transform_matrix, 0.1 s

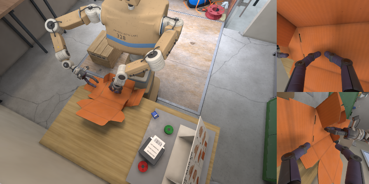R 407 -196 934, 19 86 -47, -8 49 87, 70, tips 0 -44 146, 0 43 147. L 404 -57 881, -2 -38 -93, 11 92 -38, 8, tips 0 12 145, 0 -13 146. Base. Camera 795 301 1833, -41 -16 -90, -29 96 -4
right matrix: -0.978 -0.081 0.194 0.407 0.130 0.490 0.862 -0.196 -0.165 0.868 -0.468 0.934; gripper: 0.070; thumb: 0.000 -0.044 0.146; index: 0.000 0.043 0.147
left matrix: -0.994 0.110 -0.024 0.404 0.111 0.920 -0.376 -0.057 -0.020 -0.376 -0.926 0.881; gripper: 0.008; thumb: 0.000 0.012 0.145; index: 0.000 -0.013 0.146
base: 0.000 0.000 0.000

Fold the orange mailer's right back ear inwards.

right matrix: -0.965 -0.128 0.229 0.438 0.136 0.501 0.854 -0.226 -0.224 0.856 -0.466 0.925; thumb: 0.000 -0.043 0.146; index: 0.000 0.042 0.146
left matrix: -0.994 0.109 -0.023 0.404 0.110 0.920 -0.375 -0.056 -0.020 -0.375 -0.927 0.873; gripper: 0.028; thumb: 0.000 0.033 0.151
